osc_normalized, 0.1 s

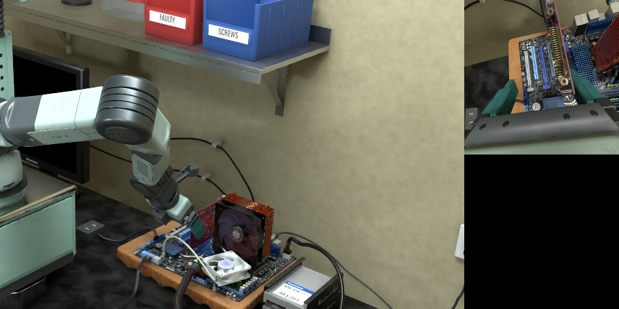R 213 355 100, -9 62 -78, 99 0 -11, 94. Camera 1194 -933 961, -51 77 -39, 82 58 7

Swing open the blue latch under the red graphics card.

[-0.002, 0.002, -0.041, 0.000, 0.000, 0.000, -1.00]
